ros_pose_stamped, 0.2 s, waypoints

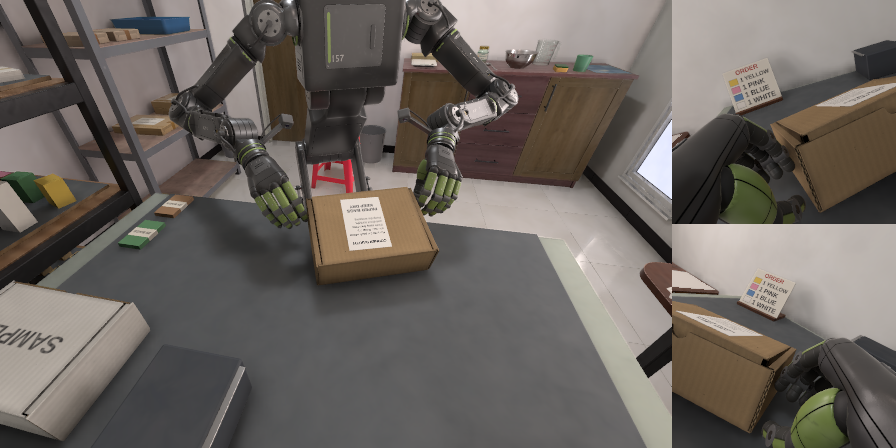R 495 -232 82, 35 41 -84, 92 3 39, 29, tips 15 25 124, 21 71 126, 3 68 125, -13 68 121, -28 71 110. L 521 20 79, 27 -45 -85, -91 17 -38, 24, tips 16 -27 124, 21 -66 125, 4 -67 125, -12 -67 122, -27 -69 109. Base. Camera 996 -277 437, -77 19 -61, 24 97 -1
right_pose: {position: {x: 0.4947, y: -0.2321, z: 0.0819}, orientation: {x: -0.640, y: -0.716, z: -0.279, w: 0.006}}
right_gripper: {position: 0.0295}
right_thumb: {thumb_x: 0.0153, thumb_y: 0.0252, thumb_z: 0.1242}
right_index: {index_x: 0.0209, index_y: 0.0712, index_z: 0.1256}
right_middle: {middle_x: 0.0035, middle_y: 0.0681, middle_z: 0.1247}
right_ring: {ring_x: -0.0127, ring_y: 0.0685, ring_z: 0.1215}
right_little: {little_x: -0.0275, little_y: 0.0712, little_z: 0.1096}
left_pose: {position: {x: 0.5211, y: 0.0199, z: 0.0790}, orientation: {x: 0.583, y: -0.765, z: 0.272, w: 0.032}}
left_gripper: {position: 0.0243}
left_thumb: {thumb_x: 0.0156, thumb_y: -0.0269, thumb_z: 0.1240}
left_index: {index_x: 0.0211, index_y: -0.0657, index_z: 0.1251}
left_middle: {middle_x: 0.0038, middle_y: -0.0666, middle_z: 0.1253}
left_ring: {ring_x: -0.0122, ring_y: -0.0668, ring_z: 0.1219}
left_little: {little_x: -0.0272, little_y: -0.0687, little_z: 0.1092}
base: {forward: 0.0000, left: 0.0000, turn_left: 0.000}

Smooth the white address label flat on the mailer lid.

right_pose: {position: {x: 0.4841, y: -0.2254, z: 0.0638}, orientation: {x: -0.611, y: -0.721, z: -0.324, w: -0.047}}
right_gripper: {position: 0.0303}
right_thumb: {thumb_x: 0.0160, thumb_y: 0.0256, thumb_z: 0.1243}
right_index: {index_x: 0.0230, index_y: 0.0725, index_z: 0.1266}
right_ring: {ring_x: -0.0126, ring_y: 0.0680, ring_z: 0.1212}
right_little: {little_x: -0.0275, little_y: 0.0705, little_z: 0.1094}
left_pose: {position: {x: 0.5090, y: 0.0149, z: 0.0610}, orientation: {x: 0.554, y: -0.767, z: 0.324, w: -0.017}}
left_gripper: {position: 0.0264}
left_thumb: {thumb_x: 0.0151, thumb_y: -0.0264, thumb_z: 0.1242}
left_index: {index_x: 0.0237, index_y: -0.0705, index_z: 0.1259}
left_middle: {middle_x: 0.0038, middle_y: -0.0667, middle_z: 0.1254}
left_ring: {ring_x: -0.0122, ring_y: -0.0674, ring_z: 0.1219}
left_little: {little_x: -0.0273, little_y: -0.0693, little_z: 0.1091}
base: {forward: -0.0001, left: 0.0000, turn_left: 0.000}
